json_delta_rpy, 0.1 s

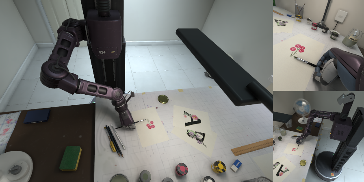R 481 105 -3, -4 37 -93, 99 10 0, 0, tips 15 30 90, 16 45 91, 5 36 61, -8 34 55, -18 33 49. Camera 816 5 650, -65 18 -74, 19 98 8

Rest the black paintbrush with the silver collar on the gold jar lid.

{"arm": {"position": {"x": 0.3, "y": -0.3, "z": 3.5}, "index": {"index_x": 0.5, "index_y": -0.9, "index_z": 0.7}, "middle": {"middle_x": 0.0, "middle_y": 0.0, "middle_z": -1.5}, "ring": {"ring_x": 0.0, "ring_y": 0.0, "ring_z": -1.5}, "little": {"little_x": 0.5, "little_y": 0.0, "little_z": -0.9}}}
